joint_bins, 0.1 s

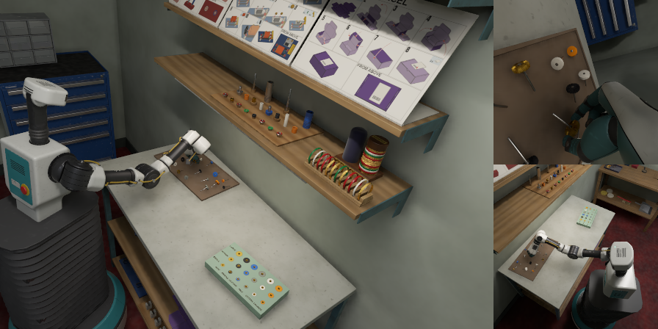R joints 67 11 55 44 -89 -94, 723 -237 43, 46 -4 -89, 7 100 -1, 12, tips 15 27 124, 15 65 126, 6 44 70, -10 40 62, -21 39 56. Torso joints 238. Base. Camera -623 -1192 1189, 74 35 -57, 50 -85 13

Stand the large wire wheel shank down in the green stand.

120 134 147 123 122 146 0 128 128 128 128 128 128 128 128 128 128 128 128 128 128 128 128 128 128 128
